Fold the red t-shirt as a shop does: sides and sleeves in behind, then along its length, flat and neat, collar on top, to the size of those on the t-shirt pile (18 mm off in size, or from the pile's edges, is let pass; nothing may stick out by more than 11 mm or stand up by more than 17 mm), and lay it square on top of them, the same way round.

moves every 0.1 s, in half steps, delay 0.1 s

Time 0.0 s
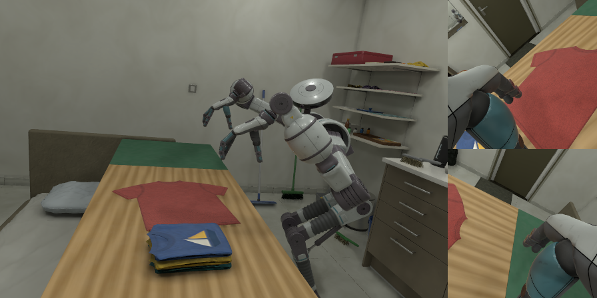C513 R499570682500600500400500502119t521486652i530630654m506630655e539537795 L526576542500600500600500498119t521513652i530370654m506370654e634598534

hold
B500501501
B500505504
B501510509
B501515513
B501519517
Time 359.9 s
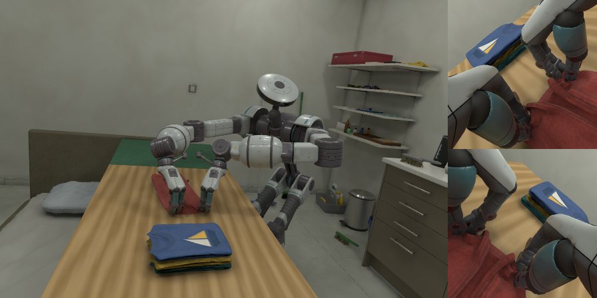C513 R466636538500600500551500414000t521547655i530569656m506566655e466580669 L495636548493600501508500600000t522454654i530435656m506434655e616567562

R497510499t503525492i499485494m501494496 Lt501477492i499518493m501507496
Rt505537485i499479490m501490494 Lt503465485i498525489m501510494
Rt505539482i499475488m501488493 Lt504462483i498527487m501511494
Ri495478489
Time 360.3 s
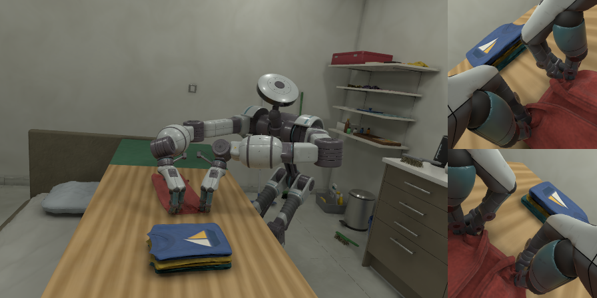C513 R466636538500600500551500414000t521550654i534566655m506564655e466580669 L495636548493600501509500600000t522452654i531436655m506438654e616567562

hold
Ri497477489
hold
L501510497
R499502498i496478489 L501504497
R497494499499500498500 L500496500497500499500
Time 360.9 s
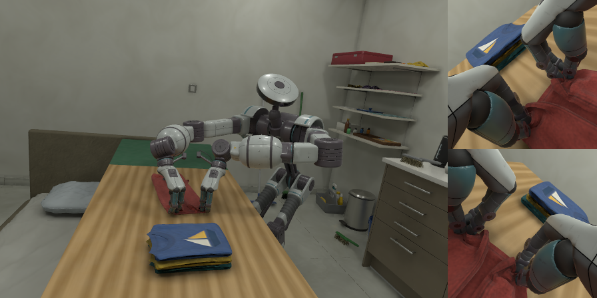C513 R466636538500600500551500414000t519551653i532565655m505565654e466580669 L495636548493600501509500600000t521451653i530436655m506438654e616567562

R497484502 L499486503
R496474505496500498500 L497476506497500499500
R497468506 L496472509497500499500e492482502
R496472509 L495472512496500500500e492482502
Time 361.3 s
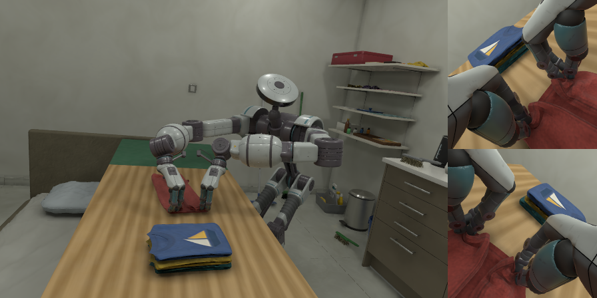C513 R465634538501600499551499414000t520551653i533565655m506565654e465579670 L495633548493600499509501600000t521451653i530436655m506438654e616566562

R494476510499500498500 L494476510e492486502
R494484510 L496482509e492488502
R496490505499500498500 Le498492501
L499498503
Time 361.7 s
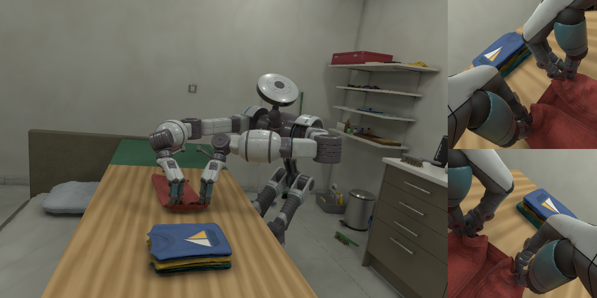C513 R464628540502600498551497414000t520551653i533565655m506565654e463577673 L494628550493600497508503600000t521451653i530436655m506439654e614563563

hold
R502502499
hold
hold
